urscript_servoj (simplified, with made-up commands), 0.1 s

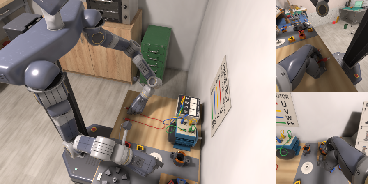R joints 43 20 -16 114 35 -86 16, 498 -281 1009, 28 47 -84, 93 -34 12, 9, tips 17 30 106, 18 64 108, 6 44 74, -10 41 66, -21 39 60. L joints 43 51 -97 84 98 -78 -49, 304 57 832, -49 6 -87, 12 99 0, 0, tips 18 -35 106, 19 -57 107, 7 -44 67, -9 -40 60, -21 -40 54. Torso joints 611. Base. Camera 498 -592 1743, -14 66 -74, 97 23 1
right: servoj([0.7542, 0.3500, -0.2777, 1.9888, 0.6111, -1.4985, 0.2867])
right: rq_move(231)
right: set_thumb([0.017, 0.030, 0.106])
right: set_index([0.018, 0.064, 0.108])
right: set_middle([0.006, 0.044, 0.074])
right: set_ring([-0.010, 0.041, 0.066])
right: set_little([-0.021, 0.039, 0.060])
left: servoj([0.7497, 0.8858, -1.7016, 1.4603, 1.7130, -1.3689, -0.8614])
left: rq_move(255)
left: set_thumb([0.018, -0.035, 0.106])
left: set_index([0.019, -0.057, 0.107])
left: set_middle([0.007, -0.044, 0.067])
left: set_ring([-0.009, -0.040, 0.060])
left: set_little([-0.021, -0.040, 0.054])
set_torso([0.611])
set_base([0.000, 0.000, 0.0000])

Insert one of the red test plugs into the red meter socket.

right: set_middle([0.006, 0.044, 0.073])
right: set_ring([-0.010, 0.041, 0.065])
right: set_little([-0.021, 0.039, 0.059])
left: servoj([0.7525, 0.9093, -1.6854, 1.4963, 1.7291, -1.3856, -0.8270])
left: set_thumb([0.018, -0.044, 0.102])
left: set_index([0.021, -0.047, 0.102])
left: set_middle([0.007, -0.044, 0.064])
left: set_ring([-0.010, -0.041, 0.058])
left: set_little([-0.021, -0.041, 0.052])
